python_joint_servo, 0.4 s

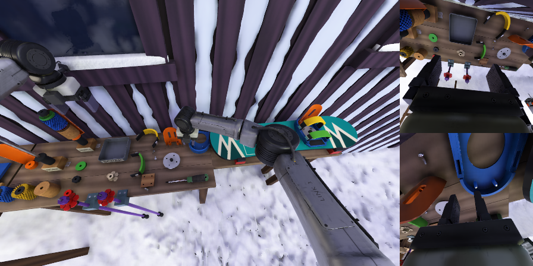R joints 79 8 -94 67 82 -81 -108, 595 8 79, 0 -1 -100, -20 -98 1, 32. L joints 105 45 -98 68 99 -96 23, 625 384 319, 0 0 -100, 0 -100 0, 94. Torso joints 302. Base. Head -6 55. Camera 232 -8 660, 57 -6 -82, -11 -99 0
right.servo_j([1.385, 0.133, -1.642, 1.168, 1.428, -1.418, -1.884])
right.gripper.move(0.032)
left.servo_j([1.839, 0.794, -1.715, 1.194, 1.728, -1.683, 0.396])
left.gripper.move(0.094)
torso.move(0.302)
base.move(0.000, 0.000, 0.000)
head.move(-0.107, 0.960)

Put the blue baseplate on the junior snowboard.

right.servo_j([1.357, 0.018, -1.603, 0.813, 1.449, -1.394, -2.077])
left.servo_j([1.838, 0.795, -1.715, 1.199, 1.729, -1.682, 0.400])
